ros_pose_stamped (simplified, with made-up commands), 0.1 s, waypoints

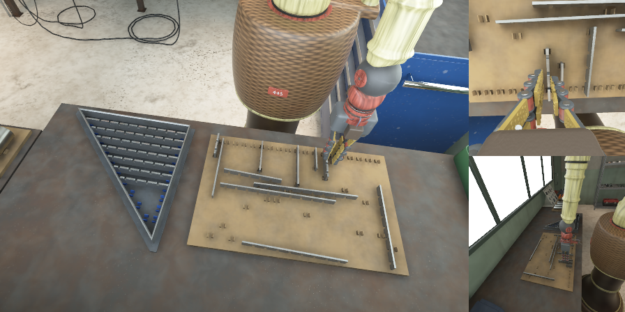R 348 189 74, 0 0 -100, 13 -99 0, 12. Camera 856 15 714, -55 -11 -83, -26 97 4
pose: {position: {x: 0.3479, y: 0.1892, z: 0.0744}, orientation: {x: 0.998, y: 0.065, z: -0.001, w: 0.000}}
gripper: {position: 0.0120}

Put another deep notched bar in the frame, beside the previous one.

pose: {position: {x: 0.3483, y: 0.1887, z: 0.0747}, orientation: {x: 0.998, y: 0.065, z: -0.001, w: 0.000}}
